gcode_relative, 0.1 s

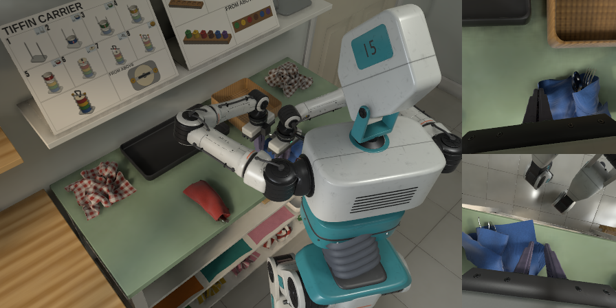R 352 115 794, 4 0 -100, -54 84 -2, 28. L 435 174 798, 0 -9 -100, 56 -83 7, 2. Base. Camera -576 505 1942, 66 -14 -74, -21 -98 0

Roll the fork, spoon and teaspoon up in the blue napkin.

T1 G91 G1 X0.6 Y-1.2 Z0.0 A-0.3 B0.0 C0.0 S23.2
T2 G91 G1 X0.0 Y0.0 Z0.0 A0.0 B0.0 C0.0 S0.0
